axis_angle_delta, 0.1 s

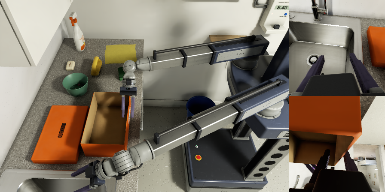R 713 215 98, 0 79 -61, -100 0 0, 32. L 889 554 105, 80 12 -59, 21 -97 8, 60. Camera 620 862 945, 1 -68 -74, -100 -2 1

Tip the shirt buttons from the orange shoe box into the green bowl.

right position: 0.0 -1.2 2.8; rotation: 1.00 0.03 0.00 8.5
left position: 0.0 0.0 0.0
